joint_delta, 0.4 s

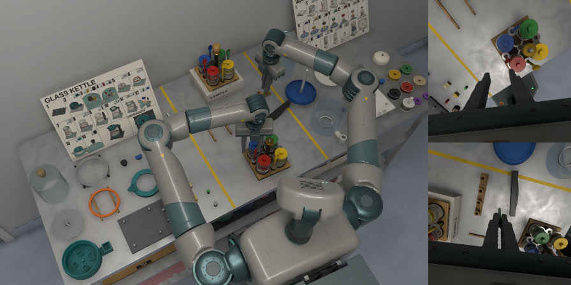R joints 97 37 -90 77 -85 95 -60, 713 -277 962, 0 1 -100, -98 -19 0, 6. L joints 99 5 -87 105 -81 91 78, 477 -95 960, 0 0 -100, -37 -93 1, 44. Torso joints 628. Base. Camera -180 337 2291, 47 -20 -86, -40 -92 0

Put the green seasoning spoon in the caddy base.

R499499500496499499496494 L499498499494500501496500 B472598381
